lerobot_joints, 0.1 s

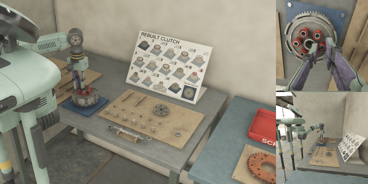R joints -88 106 64 125 62 100 121, 546 124 97, 0 0 -100, -28 96 0, 16. Torso joints 585. Base. Camera -301 -855 856, 68 50 -53, 61 -79 3
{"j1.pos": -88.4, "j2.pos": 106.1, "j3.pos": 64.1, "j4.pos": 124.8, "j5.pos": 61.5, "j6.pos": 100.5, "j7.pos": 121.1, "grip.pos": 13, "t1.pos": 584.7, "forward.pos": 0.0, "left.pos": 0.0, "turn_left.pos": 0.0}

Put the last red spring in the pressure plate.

{"j1.pos": -88.4, "j2.pos": 106.1, "j3.pos": 64.1, "j4.pos": 124.8, "j5.pos": 61.5, "j6.pos": 100.5, "j7.pos": 121.1, "grip.pos": 22, "t1.pos": 584.8, "forward.pos": 0.0, "left.pos": 0.0, "turn_left.pos": 0.0}
